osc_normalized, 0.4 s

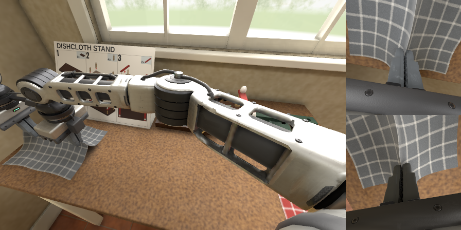R 469 185 53, 9 13 -99, 84 -54 0, 2. L 558 331 51, 0 0 -100, -87 50 0, 2. Base. Head -18 42. Camera 120 -26 407, 71 -23 -67, -31 -95 0

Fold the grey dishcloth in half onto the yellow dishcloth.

[-0.011, -0.033, 0.350, -0.026, 0.022, 0.102, 0.90, -0.056, -0.014, 0.355, -0.001, -0.002, 0.027, 0.92, 0.000, 0.000, 0.000, 0.000, 0.000]
